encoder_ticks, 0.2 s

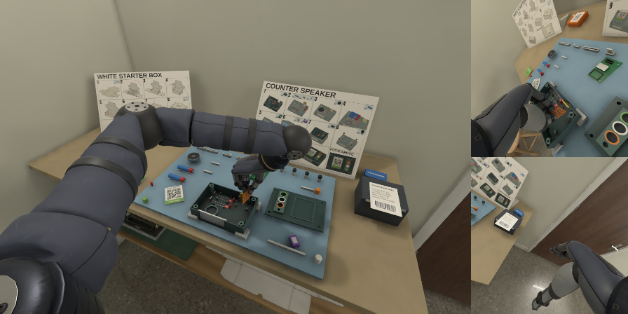R joints -11 130 22 114 104 -51 44, 500 -304 312, 0 0 -100, 100 0 0, 96, tips 15 -12 123, 21 106 124, 4 106 125, -13 107 122, -28 104 102. L joints 93 38 -99 98 74 -115 140, 517 259 111, -11 0 -99, -9 -100 1, 0, tips 15 -41 124, 22 -53 125, 6 -52 126, -10 -42 56, -22 -42 51. Torso joints 635. Base. Head 33 37. Camera 123 47 560, 67 43 -60, 54 -84 0
1925,3524,2300,3351,3229,1464,2544,96,15,-12,123,21,106,124,4,106,125,-13,107,122,-28,104,102,3109,2479,918,3163,2890,738,3640,0,15,-41,124,22,-53,125,6,-52,126,-10,-42,56,-22,-42,51,635,0,0,2048,2423,2469

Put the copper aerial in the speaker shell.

1926,3524,2302,3348,3233,1461,2541,96,15,-12,123,21,106,124,4,106,125,-13,107,122,-28,104,102,3145,2449,860,3151,2992,742,3749,0,20,-76,105,19,-36,116,4,-33,114,-10,-42,56,-21,-41,52,632,0,0,2048,2421,2469
